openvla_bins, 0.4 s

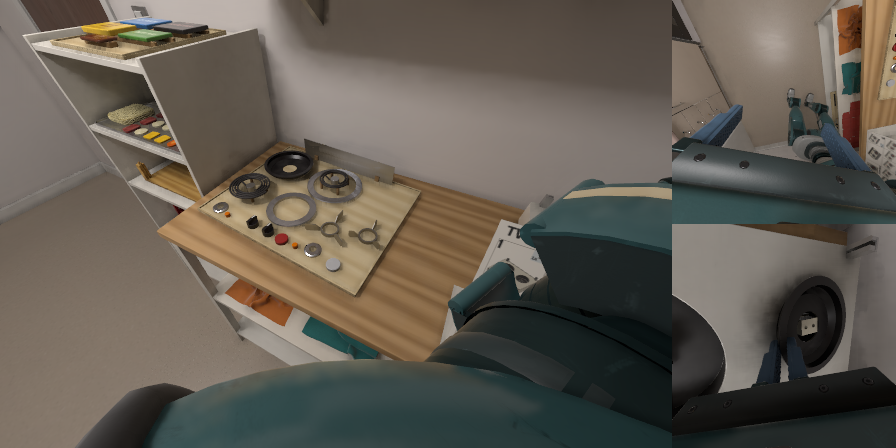R 722 89 571, 47 71 52, 82 -14 -55, 10. L -413 50 50, 0 70 72, 83 -40 39, 110. Base. Head -34 46. Camera 564, 0 -70 -72

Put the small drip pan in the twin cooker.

126 127 128 128 128 128 59 128 128 128 128 128 128 255 128 128 128 128 128
